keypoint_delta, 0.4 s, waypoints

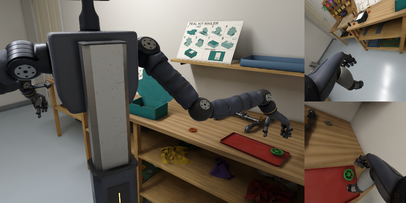R 578 494 927, -1 100 1, 100 1 8, 72, tips 15 3 124, 21 90 125, 4 90 125, -13 90 122, -28 92 108. L -589 428 1066, 1 100 0, 11 0 -99, 61, tips 15 -9 125, 21 -85 125, 4 -85 125, -13 -86 122, -27 -88 109. Base. Camera 1381, 0 33 94, 100 1 0

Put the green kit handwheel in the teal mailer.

R517525488508501500499500499t500500500i500500500m500500500r500500500 L500500500500500496499500505t500501500i500500500m500500500r500500500l500501500 B500500500
